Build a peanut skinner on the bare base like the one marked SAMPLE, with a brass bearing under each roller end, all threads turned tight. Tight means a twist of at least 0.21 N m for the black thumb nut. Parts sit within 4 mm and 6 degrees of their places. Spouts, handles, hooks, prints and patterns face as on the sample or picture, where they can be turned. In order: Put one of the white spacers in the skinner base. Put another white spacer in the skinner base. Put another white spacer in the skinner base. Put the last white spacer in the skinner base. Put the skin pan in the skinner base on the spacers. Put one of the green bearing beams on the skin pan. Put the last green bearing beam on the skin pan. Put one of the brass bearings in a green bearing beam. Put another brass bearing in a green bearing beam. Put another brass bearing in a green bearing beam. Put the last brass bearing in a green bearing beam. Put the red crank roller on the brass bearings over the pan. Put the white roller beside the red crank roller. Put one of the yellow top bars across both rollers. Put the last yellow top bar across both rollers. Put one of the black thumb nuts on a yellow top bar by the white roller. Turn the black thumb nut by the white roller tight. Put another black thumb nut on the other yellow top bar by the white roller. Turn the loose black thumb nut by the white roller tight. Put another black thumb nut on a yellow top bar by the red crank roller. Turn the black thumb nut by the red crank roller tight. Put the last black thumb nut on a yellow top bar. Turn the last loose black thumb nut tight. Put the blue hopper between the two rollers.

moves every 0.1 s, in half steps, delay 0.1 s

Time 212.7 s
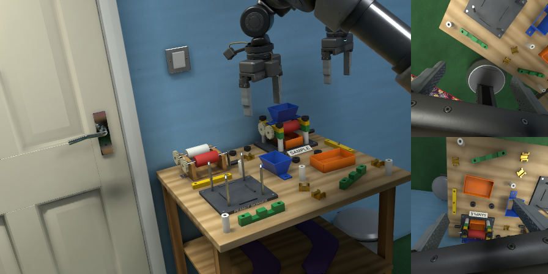C520 R595574559500600500428500430110e658500556 L529573497500600500572500570110e544496435

hold
R500496500 L500496500
R500488500e500488500 L500488500e500488500
R500476500e500476500 L500476500e500476500
R500464498e500464502 L500464498e498464500
R502456498e500456500 L502456498e500456500
R500444500e501448496 L502444500e504450501
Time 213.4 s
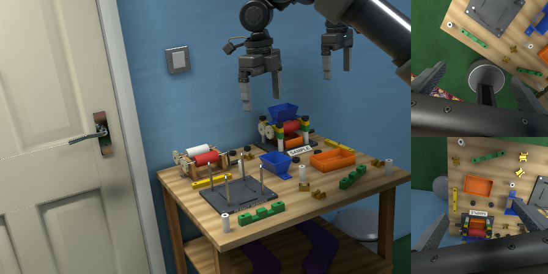C520 R595569559500600500428500430110e658494556 L529568497500600500572500570110e544490435

R500442500e501448494 L500442500e506448501
R500446500e498452498 L500446500e504452501
R500454500e500456500 L500454500e500454500
R500456500e500454500 L500456500e500454500
R500458500e500454500 L500458500e498454500
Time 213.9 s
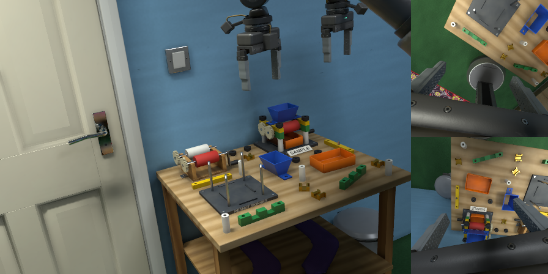C520 R595556559500600500428500430110e658482555 L529555497500600500572500570110e545478436

R500454500e500454500 L500456500e498454500
R500454500e500454502 L500454500e498454500
R500452500e500452500 L500450500e500452500
R500454500e500454500 L500452498e500452500
R500454500e500454500 L500454500e500454500
